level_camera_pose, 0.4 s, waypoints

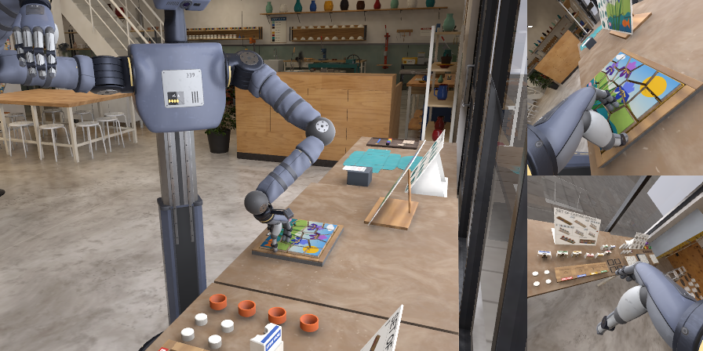R -446 57 958, 0 100 0, 35 0 -94, 96, tips 15 -12 123, 21 106 124, 4 106 125, -13 107 122, -28 104 102. L 49 658 1365, 5 99 9, -52 10 -85, 54, tips 15 -12 125, 24 -80 125, 7 -81 125, -10 -42 58, -22 -41 52. Camera 696, 0 29 96, 100 1 0
R388514489500600500535500406096t500500500i500500500m500500500r500500500l500500500 L512665591505599509448510415054t500500500i500500500m500500500r500500500l500500500

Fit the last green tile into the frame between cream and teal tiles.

R388514490 L512663591501600501447501415055t500501500i500501500r500501501
